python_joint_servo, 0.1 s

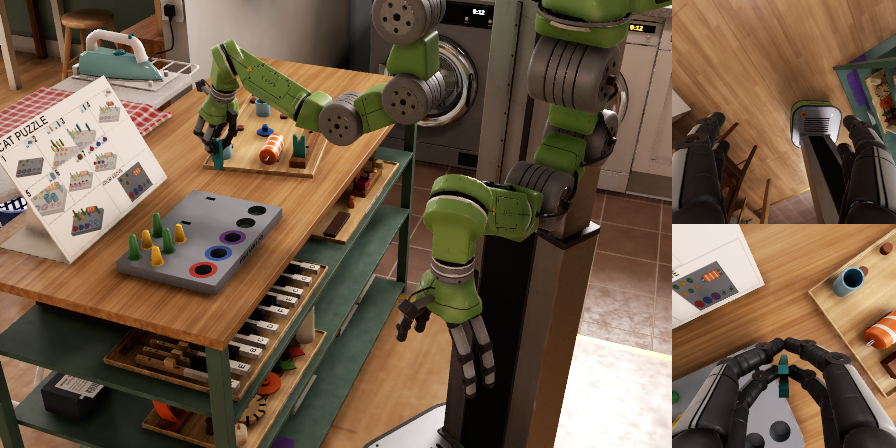R joints 64 -6 54 64 138 112 -112, 283 -666 140, 6 -34 -94, -99 -17 0, 0, tips 18 -6 146, 18 7 146, -18 11 147, -18 -11 148. L joints 18 -33 94 56 74 -164 146, 424 309 226, 0 0 -100, 0 -100 0, 126, tips 18 74 147, 18 -74 147, -18 -74 147, -18 74 147. Torso joints 829. Base. Camera 1089 948 1016, -50 -69 -53, -81 59 1
right.servo_j([1.119, -0.113, 0.942, 1.113, 2.408, 1.960, -1.951])
right.gripper.move(0.000)
right.move_thumb(0.018, -0.006, 0.146)
right.move_index(0.018, 0.007, 0.146)
right.move_middle(-0.018, 0.011, 0.147)
right.move_ring(-0.018, -0.011, 0.148)
left.servo_j([0.316, -0.571, 1.648, 0.985, 1.299, -2.866, 2.554])
left.gripper.move(0.126)
left.move_thumb(0.018, 0.074, 0.147)
left.move_index(0.018, -0.074, 0.147)
left.move_middle(-0.018, -0.074, 0.147)
left.move_ring(-0.018, 0.074, 0.147)
torso.move(0.829)
base.move(0.000, 0.000, 0.000)

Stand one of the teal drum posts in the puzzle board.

right.servo_j([1.083, -0.146, 0.943, 1.131, 2.466, 1.930, -2.061])
right.move_thumb(0.018, -0.005, 0.145)
right.move_index(0.018, 0.004, 0.145)
right.move_middle(-0.018, 0.002, 0.145)
right.move_ring(-0.018, -0.003, 0.145)
